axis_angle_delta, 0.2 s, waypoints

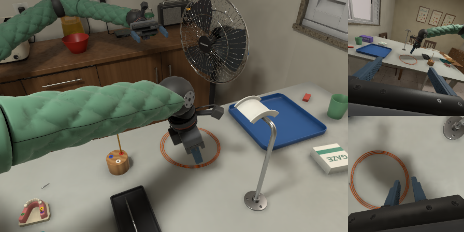R 837 -371 931, 26 1 -96, 4 -100 0, 28. L 808 163 1076, 21 -97 -7, -98 -21 1, 110. Camera 687 -840 1438, 15 78 -61, 98 -22 -3

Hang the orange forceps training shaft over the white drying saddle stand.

right position: 0.9 -0.2 -2.1; rotation: 0.00 1.00 -0.05 5.8; gripper: 1.8
left position: 0.1 0.0 -0.1
